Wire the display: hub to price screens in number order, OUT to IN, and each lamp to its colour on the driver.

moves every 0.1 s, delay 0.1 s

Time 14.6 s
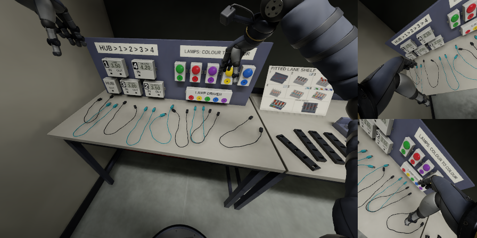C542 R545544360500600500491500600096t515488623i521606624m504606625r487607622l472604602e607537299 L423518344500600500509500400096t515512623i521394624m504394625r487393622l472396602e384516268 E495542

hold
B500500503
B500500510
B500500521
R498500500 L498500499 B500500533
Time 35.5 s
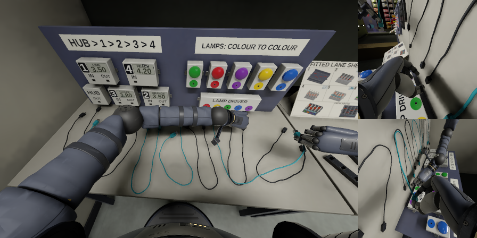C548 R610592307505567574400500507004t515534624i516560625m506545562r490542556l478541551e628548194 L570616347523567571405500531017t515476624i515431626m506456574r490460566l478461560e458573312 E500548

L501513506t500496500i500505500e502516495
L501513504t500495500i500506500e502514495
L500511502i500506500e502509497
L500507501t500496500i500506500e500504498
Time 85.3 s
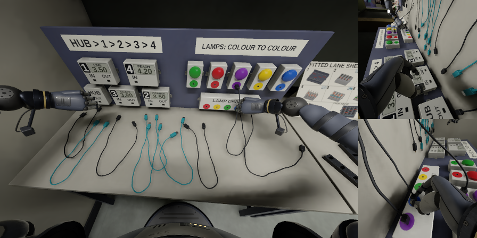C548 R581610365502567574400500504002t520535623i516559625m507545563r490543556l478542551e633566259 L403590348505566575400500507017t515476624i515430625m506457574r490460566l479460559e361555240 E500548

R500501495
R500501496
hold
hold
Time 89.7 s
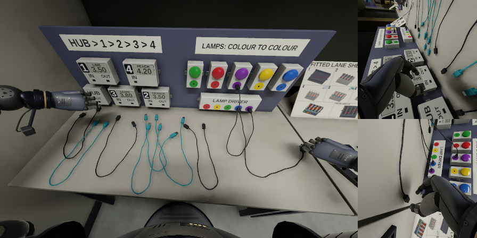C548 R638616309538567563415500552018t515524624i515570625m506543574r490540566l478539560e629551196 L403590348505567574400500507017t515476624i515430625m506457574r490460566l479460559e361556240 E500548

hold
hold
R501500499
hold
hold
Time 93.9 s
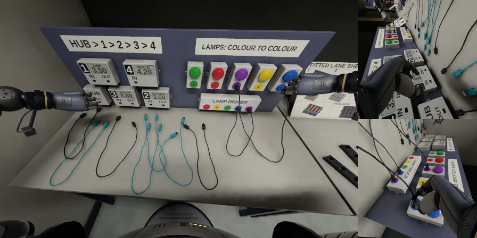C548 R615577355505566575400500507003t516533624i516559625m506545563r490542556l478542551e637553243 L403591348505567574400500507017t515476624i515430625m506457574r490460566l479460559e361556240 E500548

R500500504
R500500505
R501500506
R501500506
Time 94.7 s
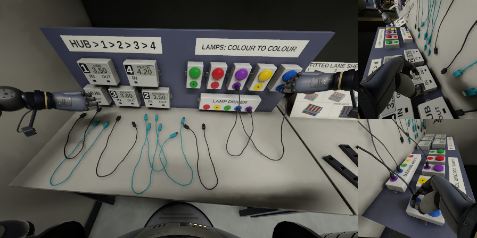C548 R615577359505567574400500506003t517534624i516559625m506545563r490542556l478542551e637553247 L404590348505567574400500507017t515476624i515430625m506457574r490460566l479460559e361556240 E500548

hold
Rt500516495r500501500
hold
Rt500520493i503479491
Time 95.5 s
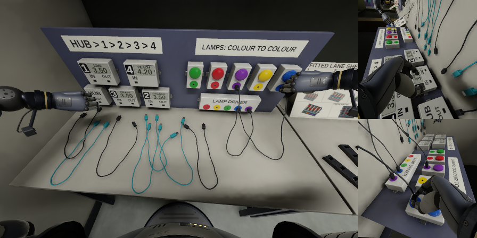C548 R616577360504567574400500506002t517535624i516559625m506545563r490543556l478542551e637554249 L404590348505566575400500507017t515476624i515430625m506457574r490460566l479460559e361556241 E500548

R507503513
R507503514
R507504516
R508505518
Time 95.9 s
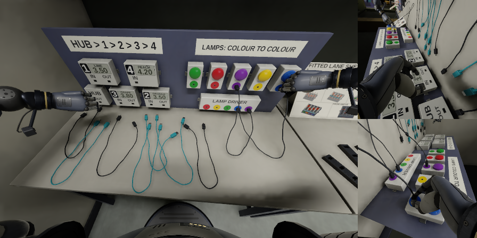C548 R617577362504567574400499505002t518535624i517560625m506545563r490543556l478542551e637554251 L404590348505566575400500507017t515476624i515430625m506457574r490460566l479460559e361556241 E500548

R509503517
R509503518
R509504518
R509504518
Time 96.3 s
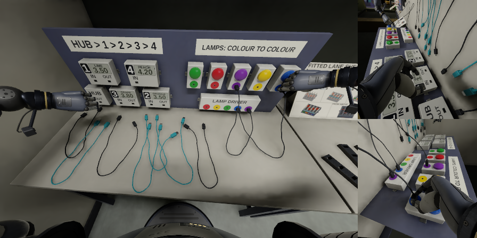C548 R617577364503568574400500505001t519537623i517561625m506545562r490543556l478542551e636554254 L404590349505566575400500507017t515476624i515430625m506457574r490460566l479460559e361556242 E500548

hold
hold
R506504511
R503503505
R500503500
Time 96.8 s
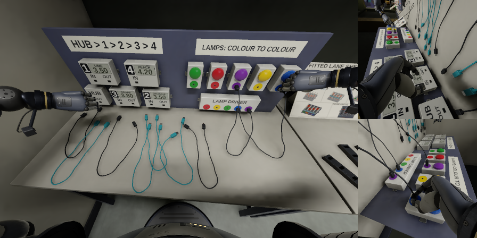C548 R617577363504567574400500505001t519537623i517562626m506545562r490543556l478542551e636554253 L404590348505566575400500507017t515476624i515430625m506457574r490460566l479460559e361556241 E500548

R498502495
R498501496
R499500497 L500500501
hold
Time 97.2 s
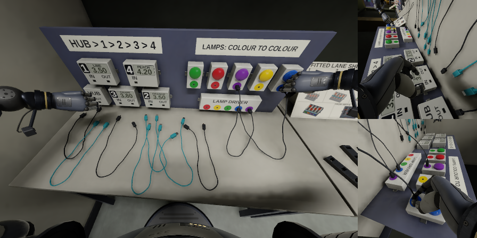C548 R616577360505566575400500507002t516536624i516560625m506545562r490543556l478542551e637554247 L403591348505567574400500507017t515476624i515430625m506457574r490460566l479460559e360556240 E500548

Rt505534482
R500499499500500500500 B500500500
hold
hold
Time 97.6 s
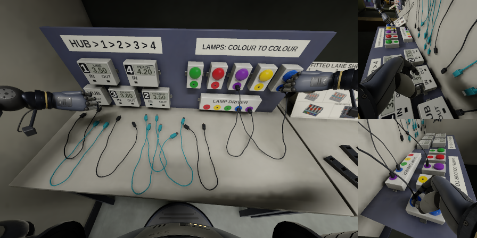C548 R616577360505566575400500507001t516536624i516561625m506545562r490543556l478542551e637554248 L404591348505567574400500507017t515476624i515430625m506457574r490460566l479460559e361556240 E500548

hold
R500500500
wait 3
Rt505532484i507466483
Rt502516494i503483494
Rt500499500i501500500
Rt500498500i500501500
Rt500498500i499502500
Rt500497500i499503500
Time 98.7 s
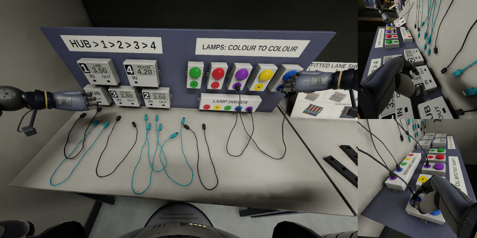C548 R616577360505566575400500507005t516534624i516562626m506545562r490543556l478542551e637554248 L404591348505567574400500507017t515476624i515430625m506457574r490460566l479460559e361556240 E500548

Rt500495500i500504500m500499503r500499502l500499502
Rt499495500m500499504r500498504l501498503
Rt499498500i500500499m500499508r500498507l501498505
R499495495t499495501i499503500m500500505l500499504
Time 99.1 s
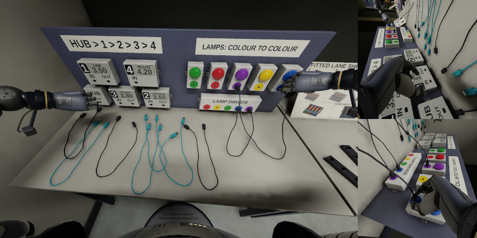C548 R616577360505566575400500507011t516529624i516566626m506544565r490542558l478541553e637554248 L404591348505567574400500507017t515476624i515430625m506457574r490460566l479460559e361556240 E500548

R498489489
R490483484m500500502r500500502l500500502
R478481481t500498500m500500502r500500502
R465486482499500500500m500500502l501500502
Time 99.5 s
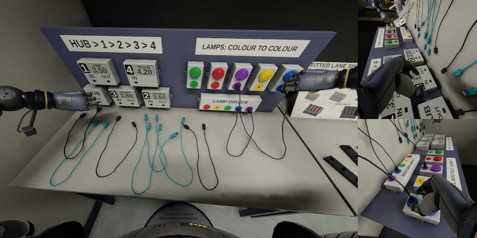C548 R614573356505566575400500507017t515525625i515569626m506543570r490541564l478539557e637553244 L403591348505567574400500507017t515476624i515430625m506457574r490460566l479460559e361556240 E500548

R455494486m500500502 L500500500
R451501490m500500502r500499501
R450504491500499500500m500500502l500500501
R450504492
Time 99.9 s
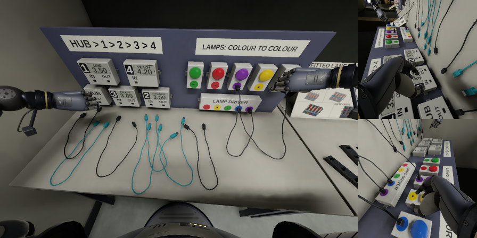C548 R597570350505567574400500507017t515524625i515570626m506543573r490541565l479539559e638552241 L404591348505567574400500507017t515476624i515430625m506457574r490460566l479460559e361556240 E500548

R450504492
R450505493
R450507493
R452511493500499500500
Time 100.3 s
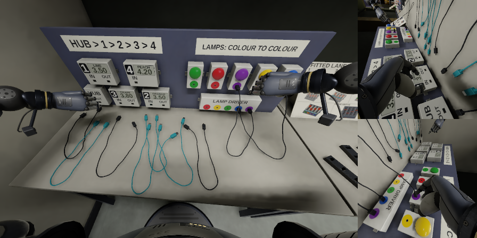C548 R575572346505567574400500506017t515524625i515570626m507543574r490540566l478539560e637553246 L404591348505567574400500507017t515476624i515430625m506457574r490460566l479460559e361556240 E500548

R453515493e495501524
R455521493500499501500e495502524
R459527493e493504524
R464534494
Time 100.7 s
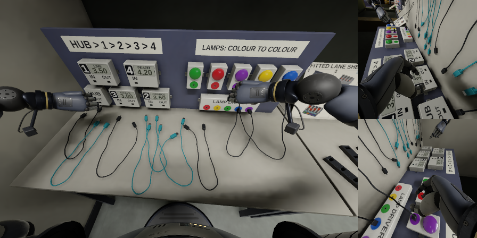C548 R554579343504567574400500505017t515524625i515570626m507543574r490540566l478539560e635554256 L404591348505567574400500507017t515476624i515430625m506457574r490460566l479460559e361556240 E500548

R469538495
R474543496500499500500
R477544496
R480544497
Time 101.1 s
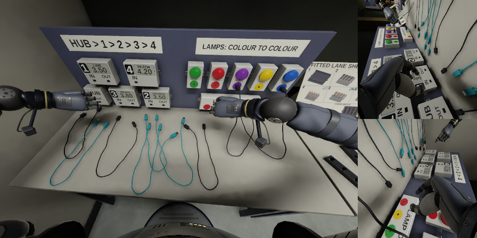C548 R540594341503567574400500505017t515524625i515570626m507543574r490540566l478539560e631559266 L404590348505567574400500507017t515476624i515430625m506457574r490460566l479460559e361556240 E500548

R482542498
R487536500
R493527501
R497516501
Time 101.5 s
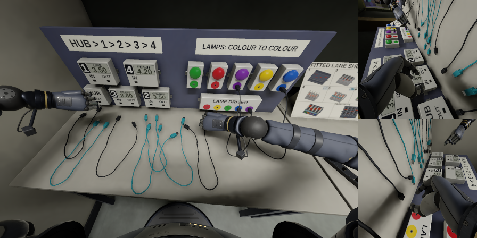C548 R533612340503567574400500504017t515524625i515570626m507543574r490540566l478539560e627570271 L404590348505567574400500507017t515476624i515430625m506457574r490460566l479460559e361556240 E500548

R499506500
hold
hold
R501504504
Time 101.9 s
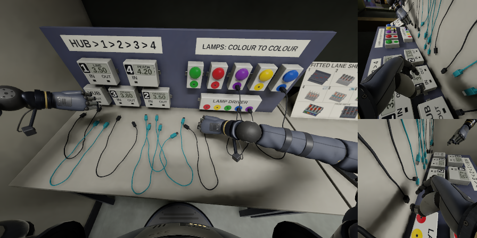C548 R532616341503567575400500504017t515524625i515570626m507543574r490540566l478539560e626572272 L404590348505567574400500507017t515476624i515430625m506457574r490460566l479460559e361556240 E500548

R501508507
R501512507499500500500
R501513506t500505500i500494500
R500513504t500506500i500493500
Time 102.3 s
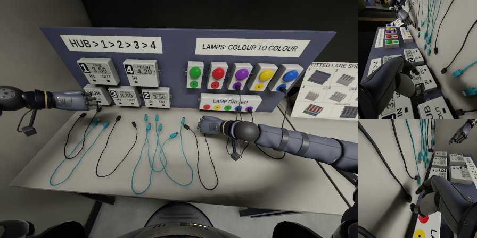C548 R532619343503567574400500504017t515524625i515570626m507543574r490540566l478539560e625573273 L404590348505567574400500507017t515476624i515430625m506457574r490460566l479460559e361556240 E500548

R500512502i501493500
R500507500t500505500i501493500
Rt500504500i501493500
Rt500505500i501493500
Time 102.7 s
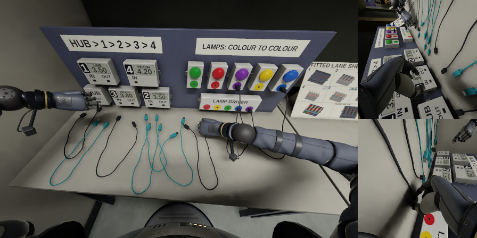C548 R532624344503567574400500504007t515530625i516562626m507543574r490540566l478539560e624576273 L404590348505567574400500507017t515476624i515430625m506457574r490460566l479460559e361556240 E500548

Rt500503499i501495498
Rt501510497i502489496m500500498r500501498l500500498
Rt502516494i503484493m500500497r500500497l501500497
Rt502518494i503483493m500500497r500500497
